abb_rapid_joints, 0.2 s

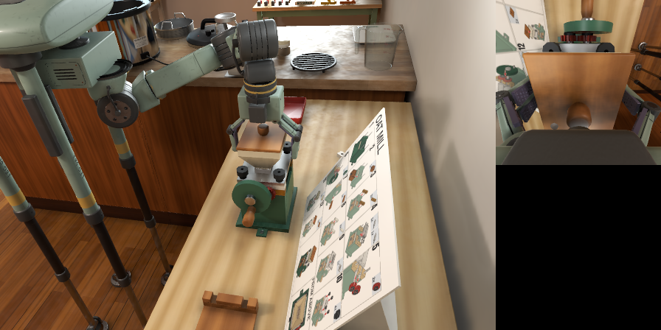R joints -20 107 71 91 -109 -108 20, 665 -234 171, 0 0 -100, -99 12 0, 120. Torso joints 618. Base. Camera 750 -908 645, -15 79 -60, 99 12 -9
MoveAbsJ [-20.3,107.2,70.6,91.3,-108.8,-108.4,19.7], vmax, fine, tool0;
g_MoveTo 120.0;
Set_torso [617.8];
Set_base [0.0,0.0,0.0];

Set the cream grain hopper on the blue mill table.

MoveAbsJ [-20.3,107.3,70.5,91.2,-108.9,-108.4,19.8], vmax, fine, tool0;
g_MoveTo 80.0;
